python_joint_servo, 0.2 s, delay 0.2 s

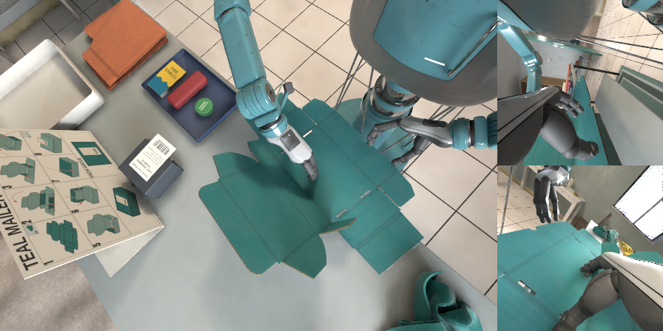R joints 69 32 -89 89 92 -43 -37, 444 -41 814, -5 5 -100, 11 99 4, 96, tips 17 -14 122, 21 106 124, 5 103 124. L joints -16 45 -31 137 29 -32 -52, 287 102 830, 60 -15 -79, -2 98 -20, 61, tips 15 -9 124, 22 -84 126, 4 -85 125. Torso joints 310. Base. Camera 621 91 1463, -10 -32 -94, -71 69 -15
right.servo_j([1.202, 0.554, -1.554, 1.555, 1.603, -0.752, -0.640])
right.gripper.move(0.096)
right.move_thumb(0.017, -0.014, 0.122)
right.move_index(0.021, 0.106, 0.124)
right.move_middle(0.005, 0.103, 0.124)
left.servo_j([-0.287, 0.787, -0.550, 2.394, 0.499, -0.553, -0.911])
left.gripper.move(0.061)
left.move_thumb(0.015, -0.009, 0.124)
left.move_index(0.022, -0.084, 0.126)
left.move_middle(0.004, -0.085, 0.125)
torso.move(0.310)
base.move(0.000, 0.000, 0.000)

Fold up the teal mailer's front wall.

right.servo_j([1.190, 0.535, -1.571, 1.519, 1.597, -0.760, -0.646])
right.move_thumb(0.014, -0.012, 0.123)
right.move_middle(0.003, 0.110, 0.126)
left.servo_j([-0.289, 0.600, -0.751, 2.239, 0.150, -0.506, -1.143])
left.move_thumb(0.014, -0.009, 0.124)
left.move_index(0.022, -0.085, 0.125)
torso.move(0.309)
